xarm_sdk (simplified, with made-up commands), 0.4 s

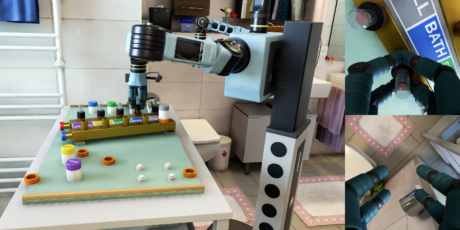R 473 -309 188, 0 0 -100, -1 100 0, 34, tips 18 -25 131, 19 25 131, -19 25 131, -19 -24 131. L 397 274 95, 0 0 -100, -47 88 0, 0, tips 19 2 128, 19 -3 129, -19 -2 128, -19 3 129. Base. Camera -353 1134 432, 54 -79 -31, -82 -57 4
right.set_servo_cartesian([473.1, -308.9, 187.8, 179.9, 0.2, -179.5])
right.set_gripper_position(257)
right.move_thumb(18.3, -24.7, 130.7)
right.move_index(18.6, 25.2, 131.2)
right.move_middle(-18.6, 24.6, 130.9)
right.move_ring(-18.6, -24.5, 130.9)
left.set_servo_cartesian([397.0, 274.5, 95.0, 179.8, 0.1, -152.2])
left.set_gripper_position(0)
left.move_thumb(19.3, 2.1, 127.8)
left.move_index(18.6, -3.3, 128.9)
left.move_middle(-18.6, -2.1, 128.3)
left.move_ring(-18.6, 3.1, 128.8)
base.move(0.0, 0.0, 0.0)

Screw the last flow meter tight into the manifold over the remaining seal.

right.set_servo_cartesian([473.2, -308.8, 187.7, 179.9, 0.2, -179.5])
right.set_gripper_position(254)
right.move_thumb(18.4, -25.0, 130.7)
right.move_index(18.6, 24.9, 131.1)
right.move_middle(-18.6, 24.5, 131.0)
right.move_ring(-18.6, -24.3, 131.0)
left.set_servo_cartesian([397.2, 275.0, 85.8, 179.8, 0.1, -159.4])
left.move_thumb(18.1, -29.7, 98.6)
left.move_index(18.6, 40.6, 75.7)
left.move_middle(-18.6, 40.6, 75.7)
left.move_ring(-18.6, -40.9, 74.8)
